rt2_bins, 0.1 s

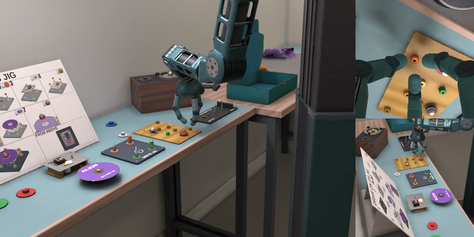R 243 -342 44, 0 0 -100, 59 81 0, 23, tips 0 -20 152, 17 10 153, -17 10 152. Base. Camera 173 1089 543, 7 -94 -32, -100 -7 -3

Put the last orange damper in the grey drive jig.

0 128 128 124 128 128 128 215 128 128 128 128 128 128 128 128 128 128 128 128
